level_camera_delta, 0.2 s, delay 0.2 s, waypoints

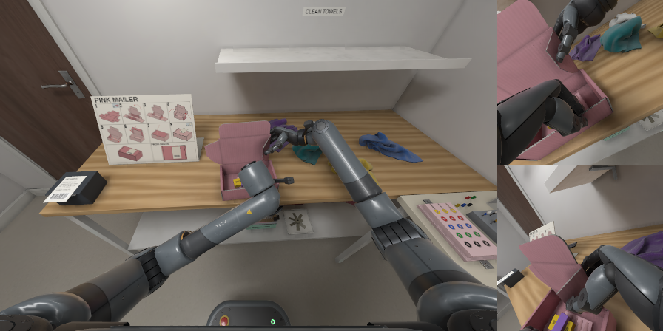R 58 414 513, -83 47 -30, -34 0 94, 34, tips 16 8 124, 25 61 124, 6 56 126, -13 53 122. L 50 506 377, 14 99 2, 10 1 -100, 0, tips 17 -38 123, 24 -51 125, 6 -52 124, -13 -51 121. Base. Head 0 46. Camera 564, 0 72 70, 100 0 0

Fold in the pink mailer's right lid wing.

R500501500500500500466t503541492i498475492m500488494r500494497 L499503500500500500500t504472487i499517493m500502499r500502499 B500500500 E499500
